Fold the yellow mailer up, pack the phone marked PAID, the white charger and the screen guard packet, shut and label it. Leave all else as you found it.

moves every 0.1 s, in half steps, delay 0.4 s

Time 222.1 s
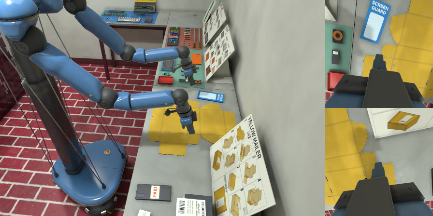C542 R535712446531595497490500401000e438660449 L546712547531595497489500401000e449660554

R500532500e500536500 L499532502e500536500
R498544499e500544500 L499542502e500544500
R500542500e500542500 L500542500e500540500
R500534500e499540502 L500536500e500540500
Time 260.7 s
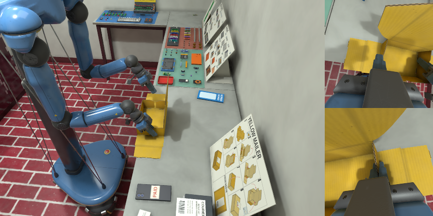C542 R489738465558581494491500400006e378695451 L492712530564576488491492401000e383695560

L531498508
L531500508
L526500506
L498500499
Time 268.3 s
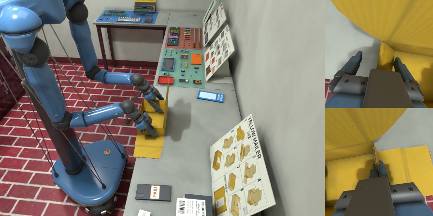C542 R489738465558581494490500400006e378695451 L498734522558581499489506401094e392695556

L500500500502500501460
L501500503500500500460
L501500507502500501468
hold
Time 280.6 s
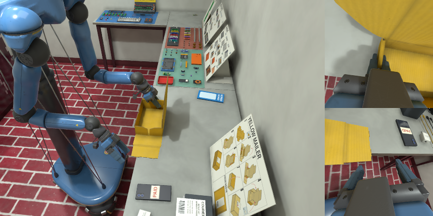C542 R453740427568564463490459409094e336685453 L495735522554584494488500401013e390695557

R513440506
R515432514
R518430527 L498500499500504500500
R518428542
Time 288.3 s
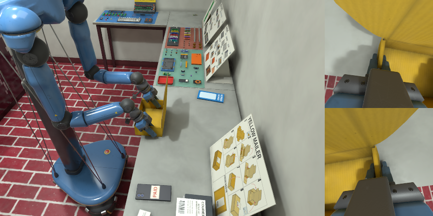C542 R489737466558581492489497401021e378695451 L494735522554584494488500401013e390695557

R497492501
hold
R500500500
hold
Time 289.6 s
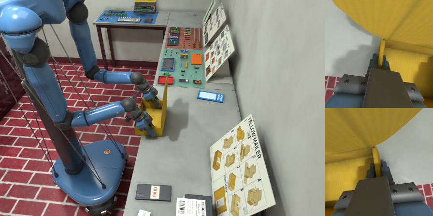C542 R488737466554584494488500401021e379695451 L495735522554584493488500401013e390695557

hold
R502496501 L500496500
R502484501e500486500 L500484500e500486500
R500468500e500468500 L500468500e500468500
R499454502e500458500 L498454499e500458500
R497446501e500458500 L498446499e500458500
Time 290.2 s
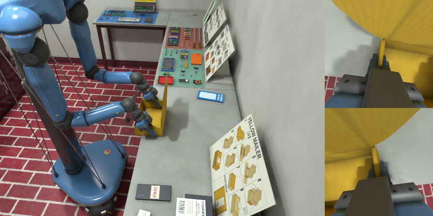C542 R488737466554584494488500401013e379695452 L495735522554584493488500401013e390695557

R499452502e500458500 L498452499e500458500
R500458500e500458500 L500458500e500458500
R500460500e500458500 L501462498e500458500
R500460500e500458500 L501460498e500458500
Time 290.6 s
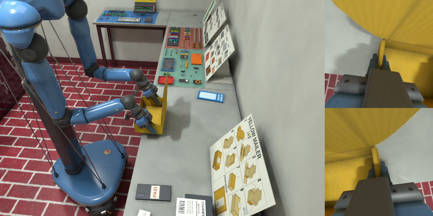C542 R488729466554584494489500401013e379687452 L495727522554584494488500401013e391687557

R499460502e500458500 L500458500e500458500
R499464502e498458499 L498464499e497458501
R499478502e498466499 L498478499e497466501
hold
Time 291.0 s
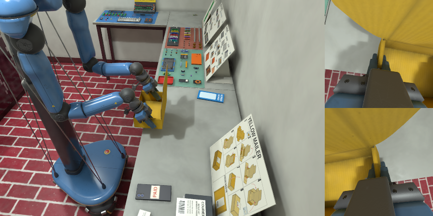C542 R488719466554584494488500401013e379678452 L495717522554584493488500401013e391678557

hold
hold
hold
hold
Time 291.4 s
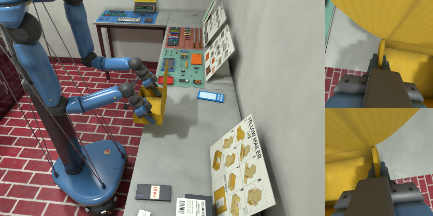C542 R488713466554584494488500401013e379671451 L495711522554584494488500401013e390671557

B501500500
B505500500
B512500500
B518500500
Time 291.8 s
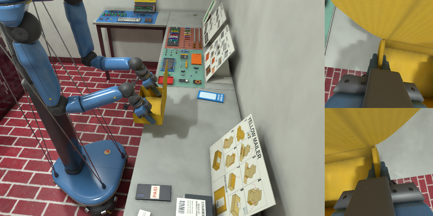C542 R488713466554584494488500401013e379671451 L495711522554584494488500401013e390671557

B524500500
B529500499
B533500499
B535500500
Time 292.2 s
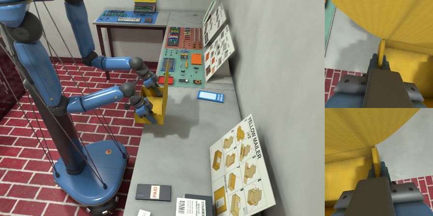C542 R492713465554584494488500401013e384671451 L498711521554584494488500401013e395671557

R500498500 B536500500
B537500499
B536500499
B535500500
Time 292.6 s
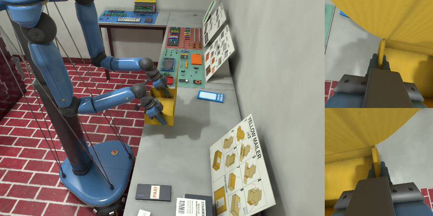C542 R507713463554584494488500401013e397671449 L513711520554584494488500401013e409671555

B531499500
B527499500
B522500500
B517500499
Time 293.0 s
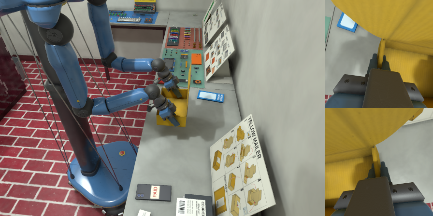C542 R523713461554584494488500401013e413671448 L529711517553584493488500401013e425671553

B510500499
hold
hold
R496502500 L496504500
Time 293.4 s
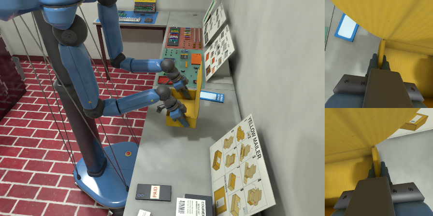C542 R533713460554584494488500401013e423671446 L539712516553584493488500401013e435671552

R497538501 L497538501
R502576501 L500576500
R504590502 L503592499
R502586501 L500588500499502497500
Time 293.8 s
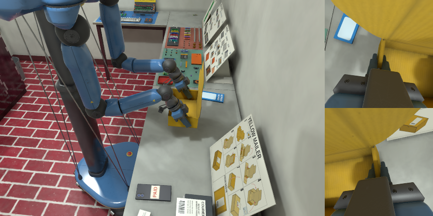C542 R533714460554584493488500401013e424671446 L540712516554584493487500401013e436671552

R499564502 L497564501
R497538501500500500515 L496540500501502498515
R497516501500500500500 L498518499
L498504499
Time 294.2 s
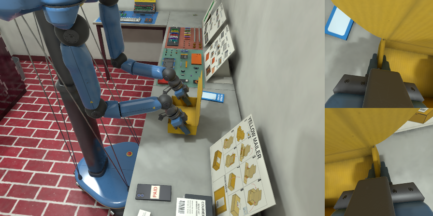C542 R534732460554584494488500401013e424671446 L540730516554584493488500401013e436671552

hold
hold
R500500500
hold
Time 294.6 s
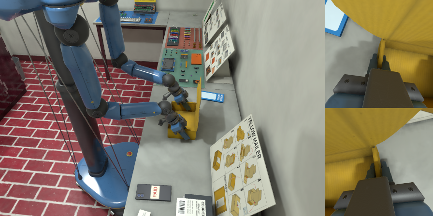C542 R533737460554584494488500401028e425671446 L540735516554584493487500401014e436671551

hold
hold
hold
hold
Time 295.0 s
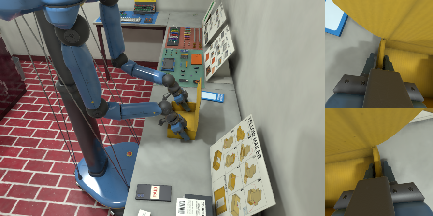C542 R533737460554584494488500401028e425671446 L540735516554584493487500401028e436671552

L502498501
hold
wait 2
R488462501 L491464500
R479424503 L479430501
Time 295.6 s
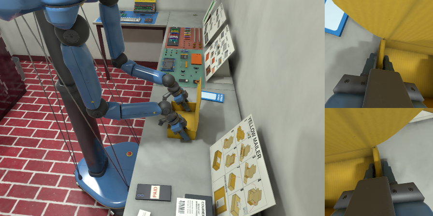C542 R533737460554584494488500401028e425671446 L540735516554584493487500401028e436671552

R471410504 L472418502
R469416496499500502540 L474424508499500502540
R462448455494500508540 L486448524504500506540
R456484412488498516540 L499476539506502510540
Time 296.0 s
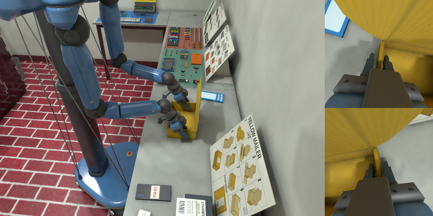C542 R531729460554584494488500401028e422671446 L538728516554584493487500401028e433671553

R451502394486498520540 L507490546507502512540
R448504391490500522540 L506490547507502512540
R446502390491502522530 L503490548507504512537
R446502392492504521500 L501492549506504514500
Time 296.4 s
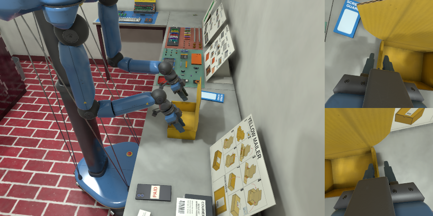C542 R523717451549586490489495401045e415671445 L534716521551586494486502401042e431671554

R447502394494504522500 L503494548506504516500
R447502394498504523500 L506496547506504516500
R449504393501504521500 L504500546506504516500
R447508393503504521500 L504502546503504517500
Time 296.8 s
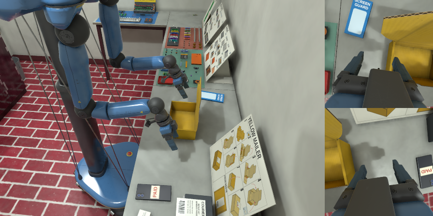C542 R512718427535592484490487401089e412671447 L535714532542591497483505402094e434671553

R447516397508502524500 L503502548502506519500
R448522402513500524500 L503502548501506521500
R449528407517498524500 L504504546499506520500
R454530416520498523500 L505502540498506519500
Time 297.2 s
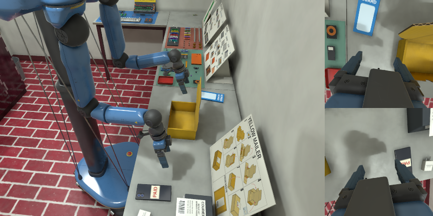C542 R501719404520597485490487401089e417671448 L536714542530595498479505402094e440671552

R469522445515498516500 L503502526498504513500
R487508476 L499500511500502504500
L498500504
R496498500
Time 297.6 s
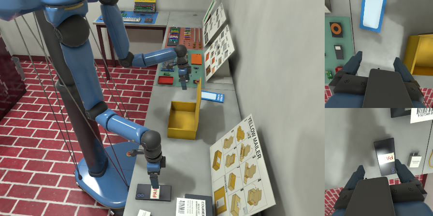C542 R490725384503600498492498400089e429671439 L537715552516599496473500404094e449670553

R497500501
hold
hold
hold
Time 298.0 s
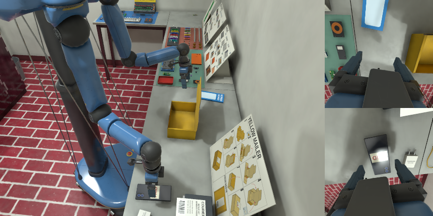C542 R489726382501600500493500400089e430670437 L537715553514599496473500404094e450670553

R501500498
R501500498
hold
hold
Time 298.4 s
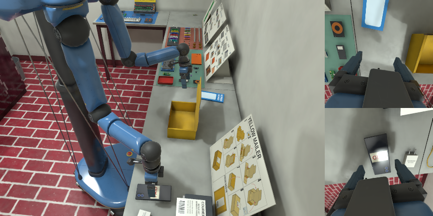C542 R489726381500600500493500400089e430670437 L537715553514599496473500404094e450670553

R501536498
R500568496502500501500
R500564496
R501542498
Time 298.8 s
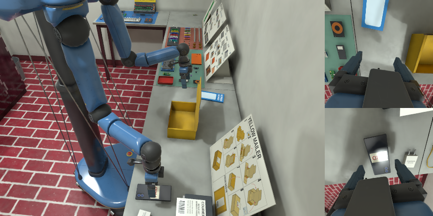C542 R489726381500600500493500400089e431670436 L537715553514599496473500404094e450670553

R500526500
R499516502
hold
R500502500
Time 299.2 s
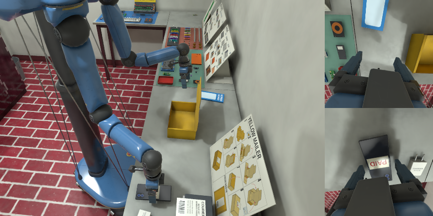C542 R489739380500600501493501400089e432670435 L537715553514599496473500404094e450670553

R500500500500500500460
R500500500500500500460
R500500500500500500460
R500500500500500500460
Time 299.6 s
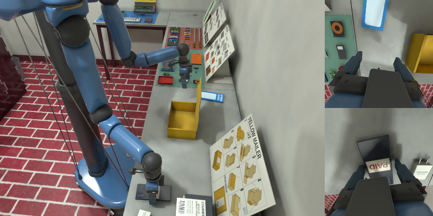C542 R489741381500600501493501400089e432670435 L537715553514599496473500404094e450670553

R500498500500500500460
R500498500500500500490
R500498500500500500490
R498498499500500500490
hold
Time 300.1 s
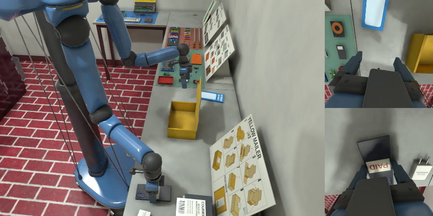C542 R489741380500600501493501400073e432670435 L537715553514599496473500404094e450670553

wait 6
R499498502
hold
hold
hold
R503462508500484500500
R506430516500466500500
R509430527500444500500
R514446540500426500500
R521462557500422500500
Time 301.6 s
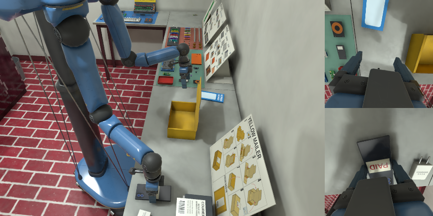C542 R489738381500600501498501400073e431670436 L537715553514599496473500404094e450670553

R528470571500426500500
R534476585500434500500
R537482598500438500500
R538484605501440498500
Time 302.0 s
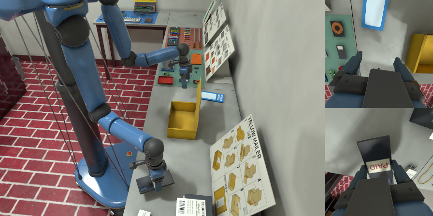C542 R492726390500600500546500411073e429671439 L537715553514599496473500404094e450670553

R540482606503440499500
R540484606502440501500
R540484606502444501500
R540488606503456499500
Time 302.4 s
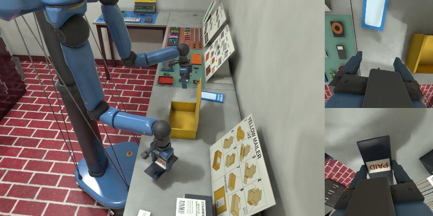C542 R500722411500600499583500444073e427671443 L537715553514599496473500404094e450670553

R542492607501470498500
R541494609
R539496608
R540498606503500499500
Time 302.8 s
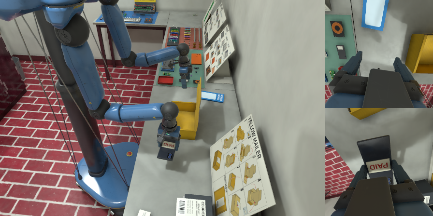C542 R508719434499600499598500482073e430671444 L537715553514599496473500404094e450670553

R542498607
R541498609
R539498608
R539498603
